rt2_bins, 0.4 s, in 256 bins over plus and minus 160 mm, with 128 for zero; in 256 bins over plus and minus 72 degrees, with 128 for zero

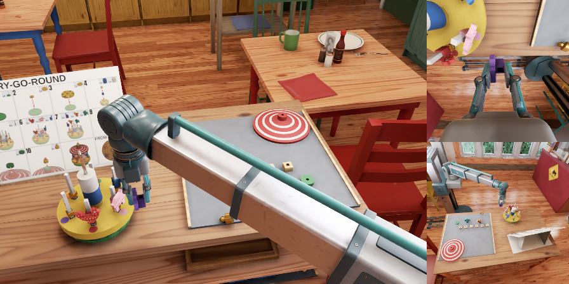R 600 -548 1002, -1 0 -100, -100 -2 1, 24. Base. Camera 526 73 1649, -13 -77 -63, -98 18 -1

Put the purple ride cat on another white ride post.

0 199 137 150 128 128 153 218 128 128 128
